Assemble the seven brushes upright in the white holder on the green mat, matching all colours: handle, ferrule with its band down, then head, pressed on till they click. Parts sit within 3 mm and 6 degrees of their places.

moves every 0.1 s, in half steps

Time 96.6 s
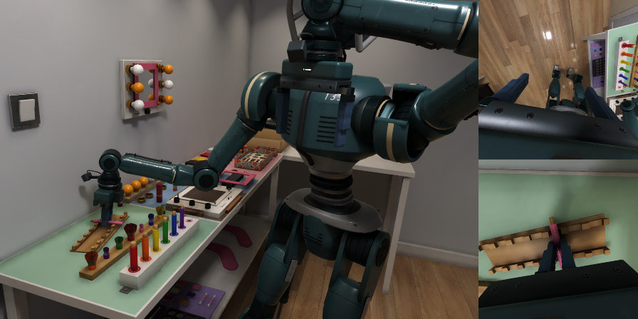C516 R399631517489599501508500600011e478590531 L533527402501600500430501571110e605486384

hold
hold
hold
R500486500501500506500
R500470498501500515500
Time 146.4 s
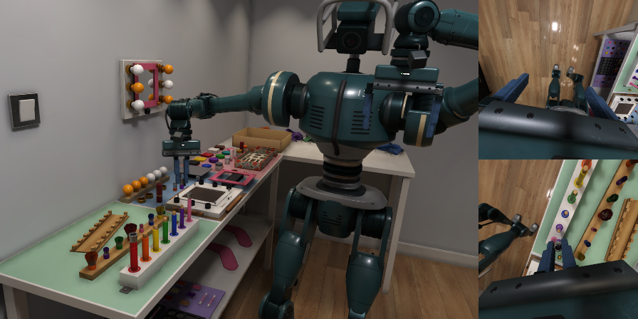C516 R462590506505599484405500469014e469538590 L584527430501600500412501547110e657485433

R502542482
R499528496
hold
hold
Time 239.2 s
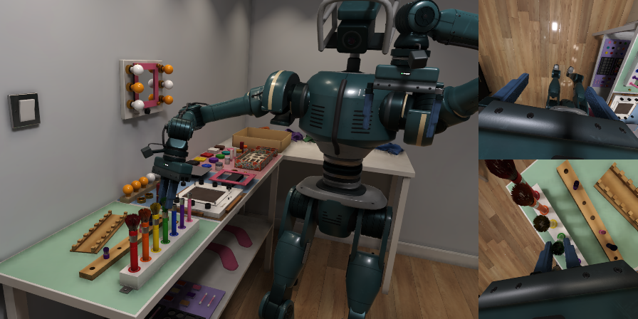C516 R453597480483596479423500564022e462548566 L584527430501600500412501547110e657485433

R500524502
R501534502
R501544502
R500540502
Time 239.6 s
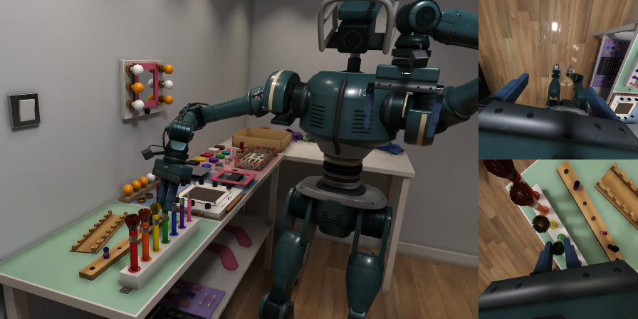C516 R453598480482596478423500564022e462548566 L585527430500600500412501547110e657485433

hold
hold
R503522505
R503508505
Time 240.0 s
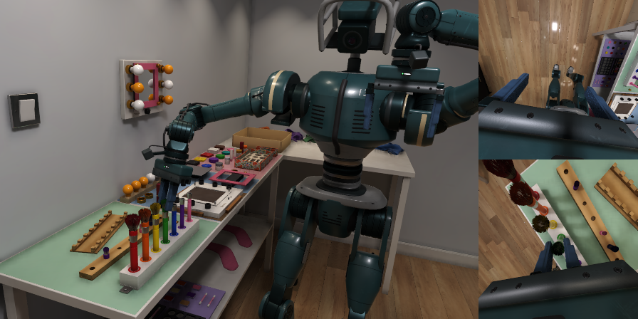C516 R453598480482596478423500564022e462548567 L584527430501600500412501547110e657485433

R501504504
R501504502505500497510
R501504502502500499508
hold
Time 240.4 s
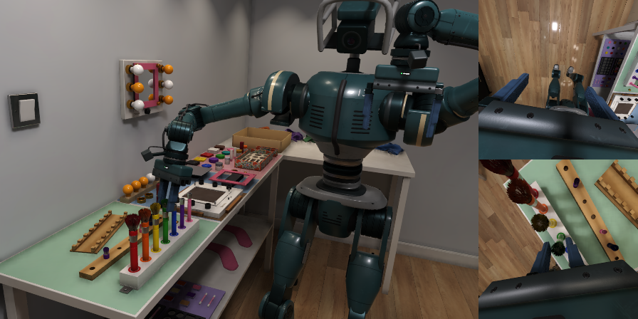C516 R454599480483596480423500564030e462549566 L584527430501600500412501547110e657485433

hold
R500496500
R500482500
R498464501
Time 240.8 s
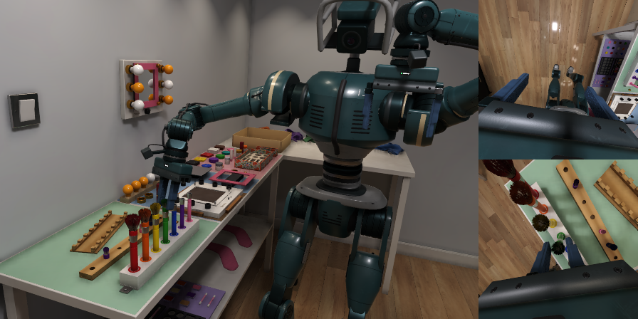C516 R454596480483596480423500564030e462548566 L584527430501600500412501547110e657485433

R492454515500502500500
R484456531500508500500
R471482559500518500500
R458514582500528500500
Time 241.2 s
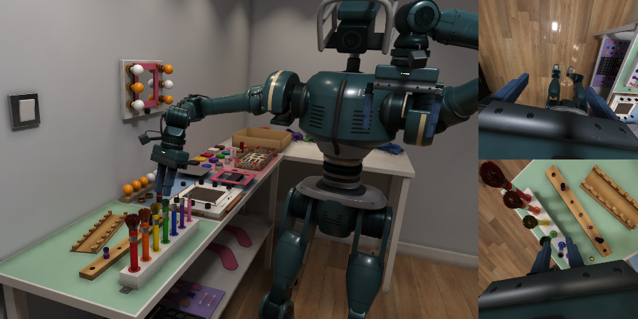C516 R450590487482596481427500568030e462541572 L584527430501600500412501547110e657485433

R451534593500534502500
R451542593500534500500
R454552588502530499500
R455562584503526497500
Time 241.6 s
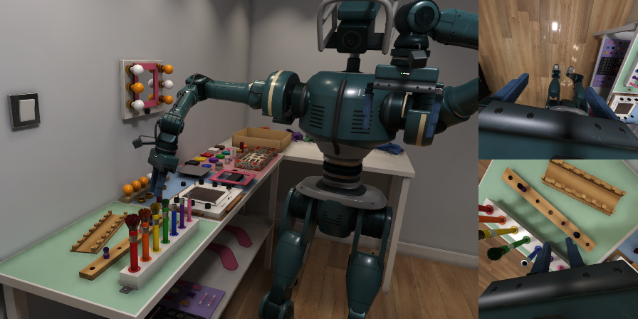C516 R440598506477596485445500583030e465523584 L584527430501600500412501547110e657485433

R463574569503520497500
R471580553503516497500
R485570529500510498500
R495552513
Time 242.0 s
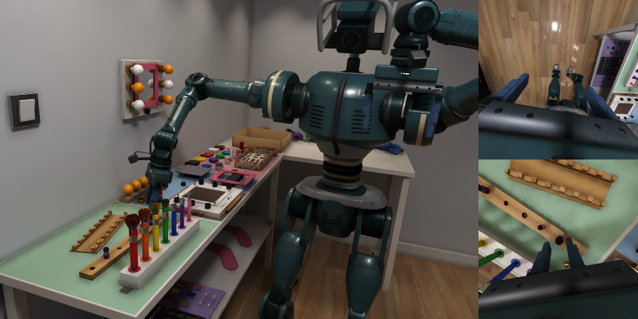C516 R434614518478597489455500589030e465522585 L584527430501600500412501547110e657485433

R500526502
R500510500
hold
R500500500
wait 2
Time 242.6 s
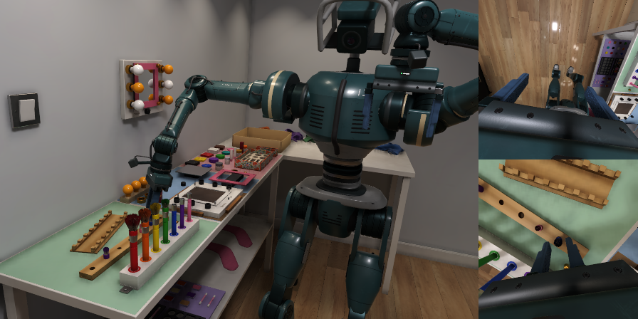C516 R434617518478597489455500589030e465524585 L584527430501600500412501547110e657485433

R500512498
R499524496
R499536498
R500542500
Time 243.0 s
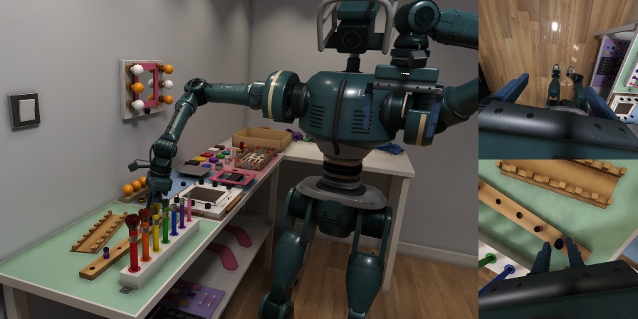C516 R434621517478597489455500589030e464528584 L584527430501600500412501547110e657485433

R502536500
R500524500
R500514500
R500508500
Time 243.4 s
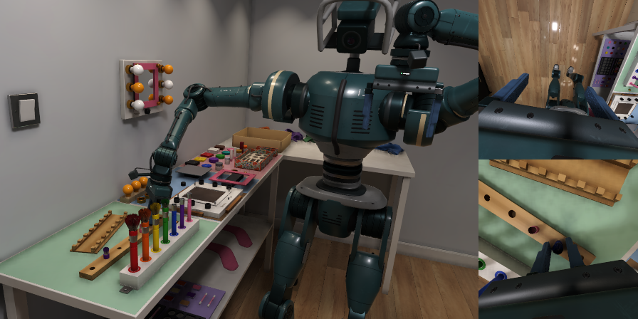C516 R434627517478597489455500589030e464532583 L584527430501600500412501547110e657485433

hold
hold
R498500500500500500470
hold
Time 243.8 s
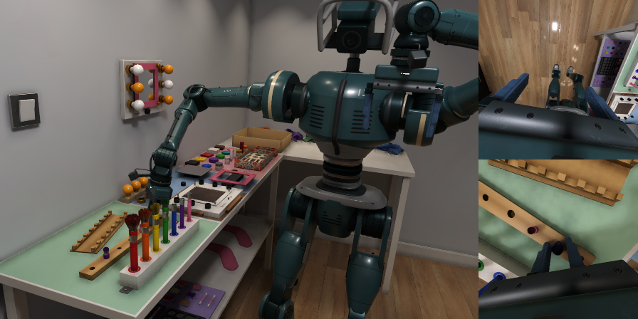C516 R434627517478597489455500589029e464532583 L584527430501600500412501547110e657485433

R500500500
hold
hold
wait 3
R500482500
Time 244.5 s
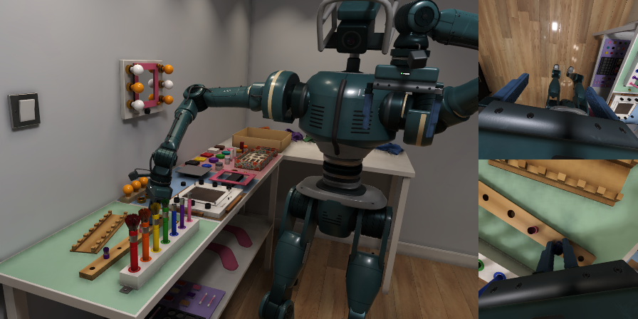C516 R434627517478597489455500589017e464532583 L584527430501600500412501547110e657485433

R500462500
R500434500
R502416499
R509404490500496500500
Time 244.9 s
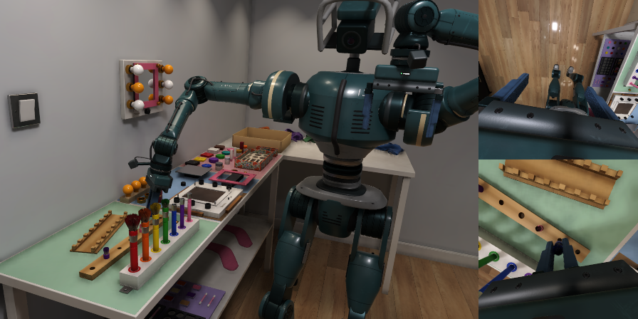C516 R434617517478597489455500589017e465523585 L584527430501600500412501547110e657485433

R520406478500492500500
R537424459500482502500
R553442441498470501500
R561458433497464503500
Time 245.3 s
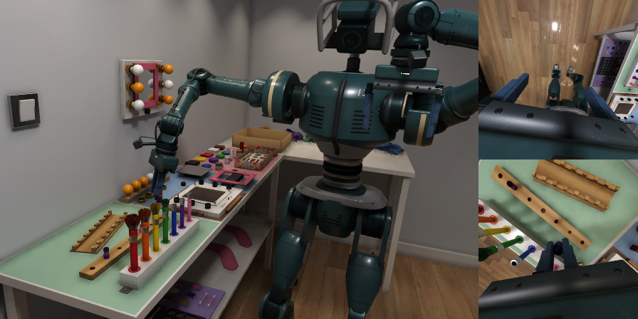C516 R442599509478597486444500583017e465518586 L584527430501600500412501547110e657485433

R561464433498464501500
R561466434500466500500
R556472439503472497500
R541488456503480497500e490560463
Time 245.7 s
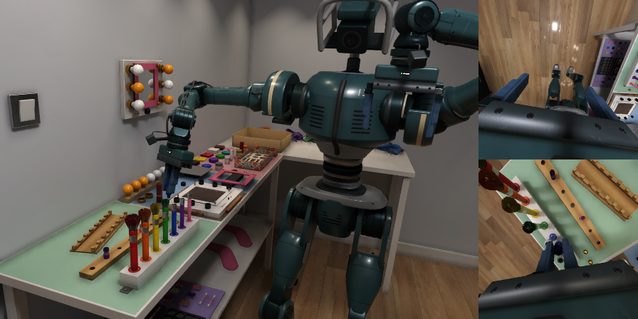C516 R454591496482597481426500568017e463532580 L584527430501600500412501547110e657485433

R525504473502488499500
R511508488
hold
hold
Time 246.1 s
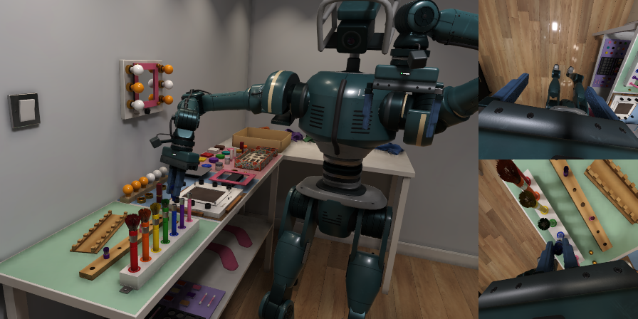C516 R457592492484597481423499564017e462537577 L584527430501600500412501547110e657485433

R500502502
hold
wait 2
R500502500
R502506500500500498500
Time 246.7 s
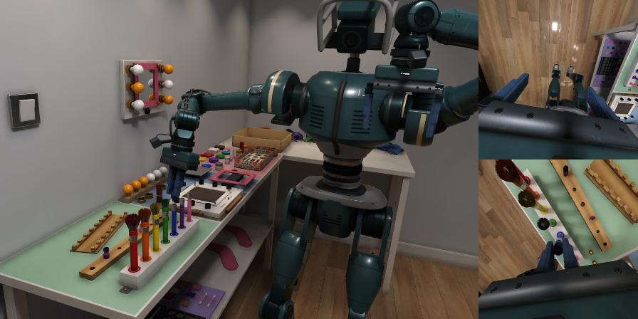C516 R457592492484597481423500564017e462536577 L584527430501600500412501547110e657485433

R502514500
R500518500
R500520500
R500520500
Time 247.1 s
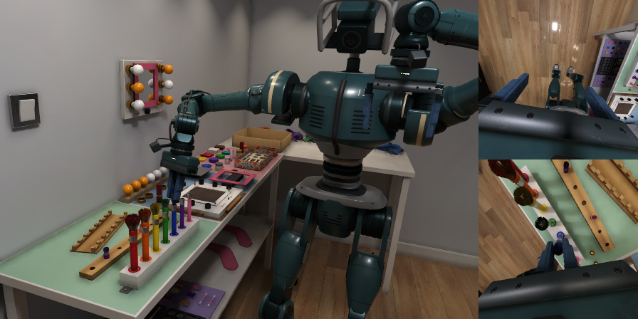C516 R457595492485597482423500564017e462537577 L584527430501600500412501547110e657485433

R500516502
hold
hold
hold
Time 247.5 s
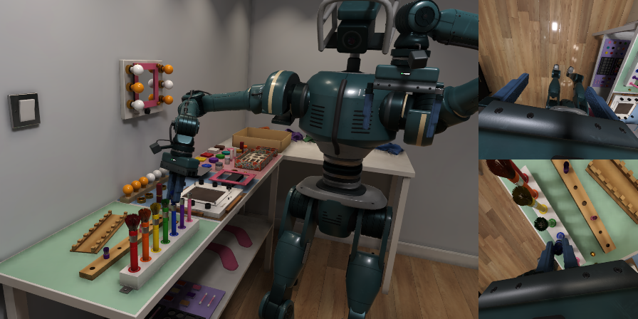C516 R457596492485597481423500564017e463537577 L584527430501600500412501547110e657485433

R502518500
R502526500
R501536502
R501544504
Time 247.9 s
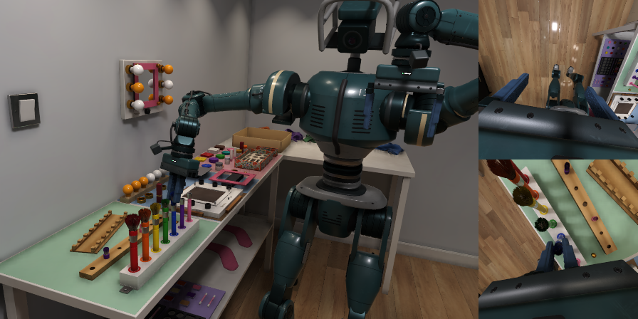C516 R457598492484597480423500564017e463538577 L584527430501600500412501547110e657485433

R501544504
hold
hold
R503520505
R502506507
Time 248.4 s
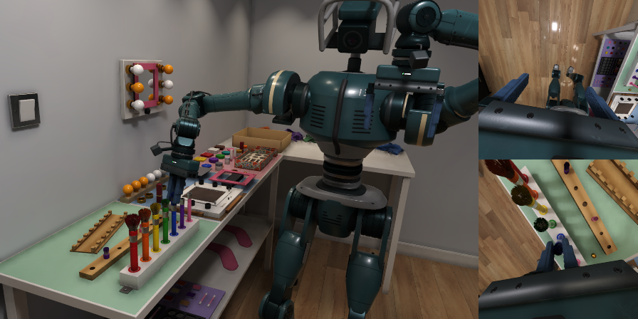C516 R457598492483597480423500564017e463538577 L584527430501600500412501547110e657485433

R501502504
R500502502502500499510
R500502500500500500508
hold
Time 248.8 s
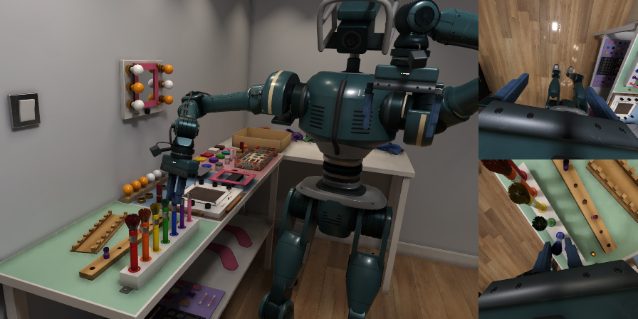C516 R457598492485597482423500564026e463538577 L584527430501600500412501547110e657485433

hold
R500498500
R500484500
R498466500
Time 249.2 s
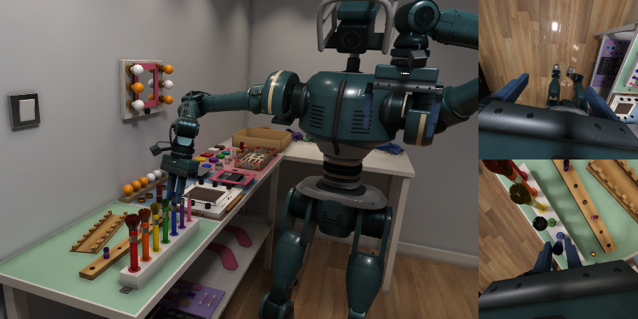C516 R457597492485597481423500564025e463538577 L584527430501600500412501547110e657485433

R491448494
R478444482500498500500
R452472462498494501500
R427504443497490503500
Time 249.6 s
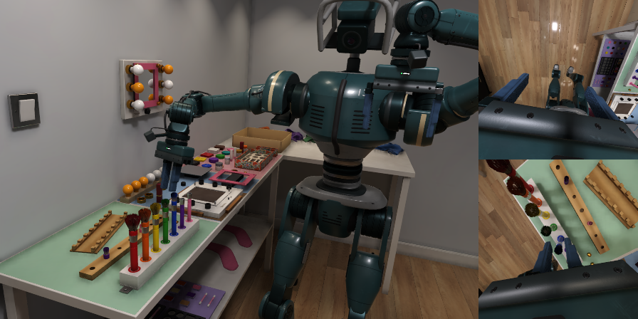C516 R454588490485597481422500563025e462539574 L584527430501600500412501547110e657485433

R417524435497488503500
R415530434495488503500
R416538441495488503500
R415546444497490503500
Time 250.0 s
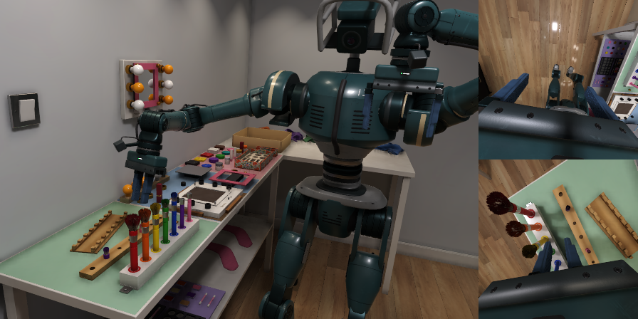C516 R435594476486596477417501555025e461550560 L584527430501600500412501547110e657485433

R418556449497492503500
R424564455497492503500
R439576465
R457580475500496502500
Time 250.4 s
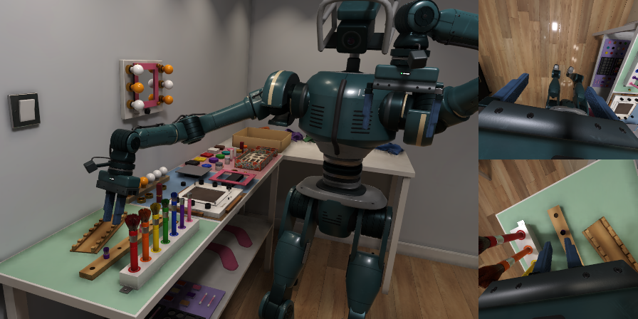C516 R420607467486596475414501551025e463556546 L584527430501600500412501547110e657485433

R474570488
R489550495
R498526500
R500510502
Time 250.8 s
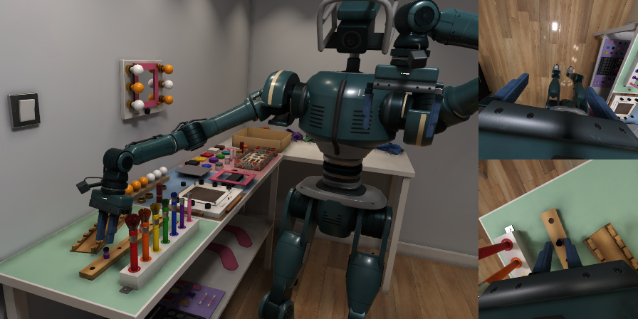C516 R416618465486596475413501550025e465559541 L584527430501600500412501547110e657485433

hold
hold
hold
R500512500500500502500
R501524502
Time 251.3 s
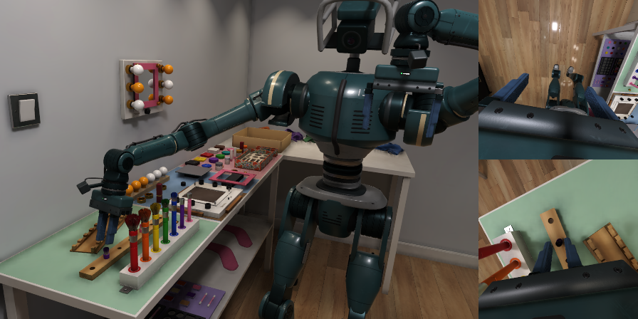C516 R416618466486596475413500550025e465560541 L584527430501600500412501547110e657485433

R501536502
R500540500
R500536498
R500524500
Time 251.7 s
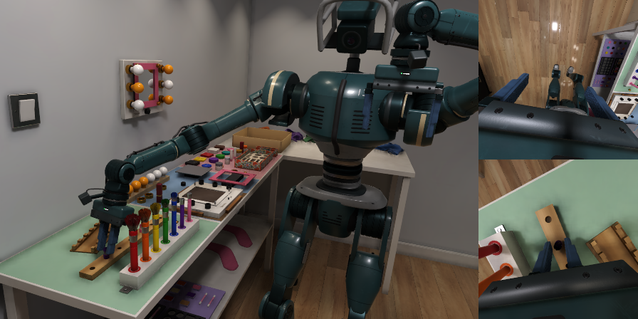C516 R417626466485596475413500550025e467562540 L584527430501600500412501547110e657485433

R500514500
R500508500
R500504500
hold
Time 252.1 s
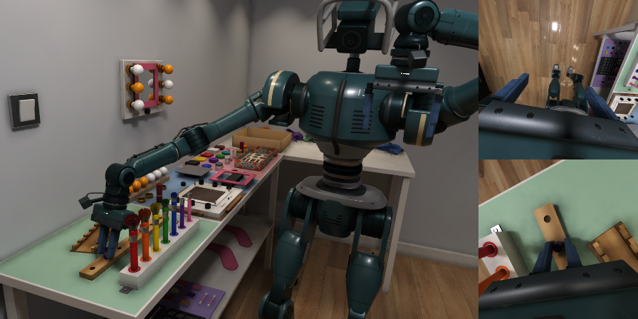C516 R417628466485596475413500550025e468563539 L584527430501600500412501547110e657485433

R500500500498500500475
hold
hold
hold
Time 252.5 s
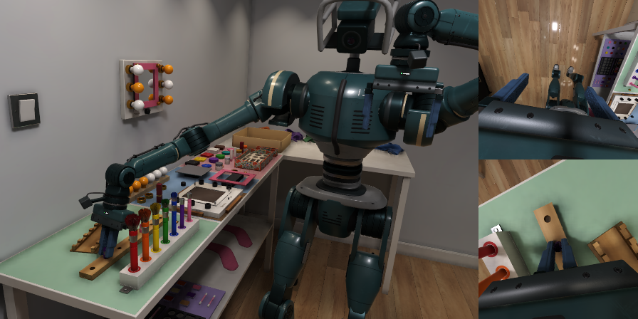C516 R417628466486595474413500550014e468563540 L584527430501600500412501547110e657485433

hold
hold
R500482500
R500460502
R500430502e481470518
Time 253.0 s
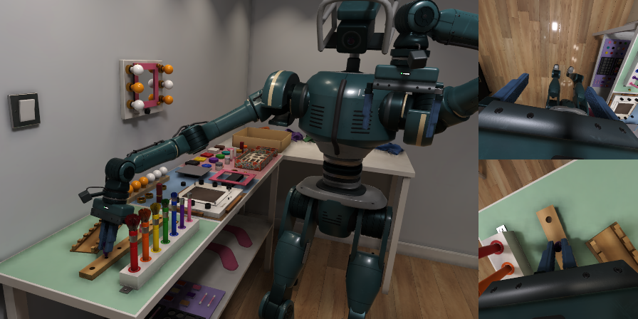C516 R417623466485595474413500550014e467562541 L584527430501600500412501547110e657485433

R501410502500498500500
R512402511500496500500
R525408525500490500500
R543430545500478500500
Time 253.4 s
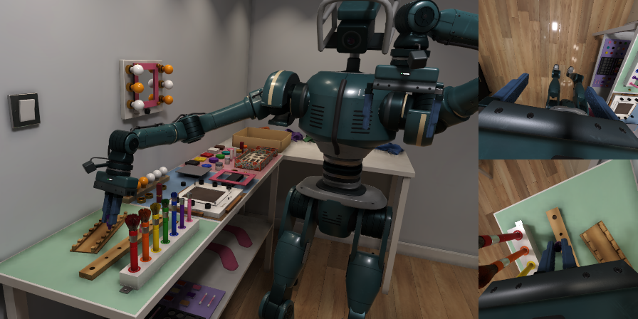C516 R420603469486595473411500545014e463555548 L584527430501600500412501547110e657485433

R559452564498468500500
R571470575498462500500
R574474577498460500500
R575476574498460500500
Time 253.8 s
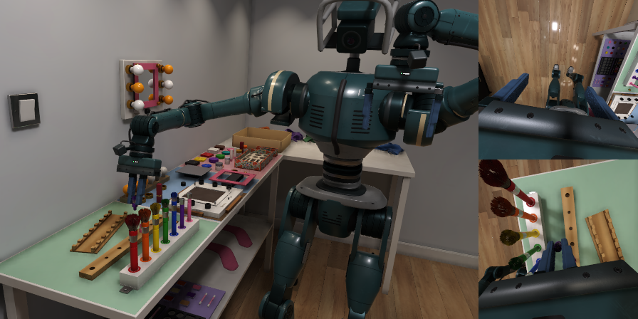C516 R434596484493595469402499520014e462545569 L584527430501600500412501547110e657485433

R574478569496462499500
R574480567499466498500
R577480566500468498500
R582484561504470499500e523388541
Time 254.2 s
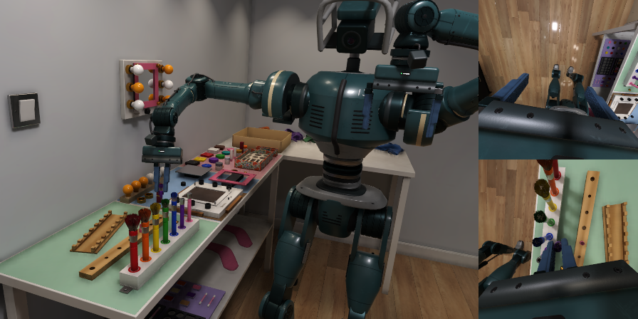C516 R450591497501595468400499496014e464523584 L584527430501600500412501547110e657485433

R582488553504472499500e524414528
R561502537504480499500
R538512523502488500500
R516512510
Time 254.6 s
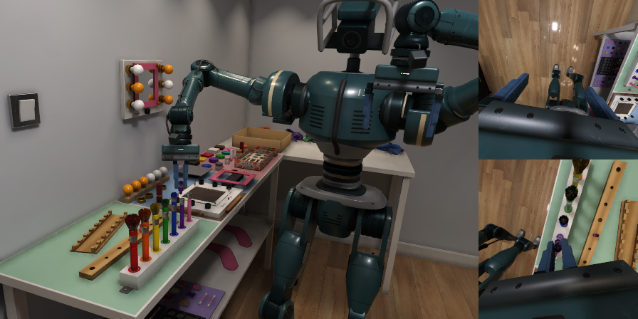C516 R462592504504596471401499483014e468510588 L584527430501600500412501547110e657485433

R504506501
hold
hold
hold
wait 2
